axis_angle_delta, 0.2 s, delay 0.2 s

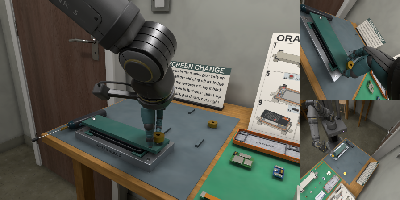R 467 -144 59, 0 0 -100, 72 69 0, 33, tips 12 18 105, 20 61 106, 6 66 107. Base. Camera 240 -469 286, 52 78 -34, 83 -55 2

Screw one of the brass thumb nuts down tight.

position: 1.7 1.4 -0.1; rotation: -0.59 0.36 -0.72 0.3; gripper: 2.9; thumb: 0.0 0.0 0.0; index: 0.0 -0.1 -0.1; middle: -0.1 -0.6 -0.1
base: 0.0 0.0 0.0
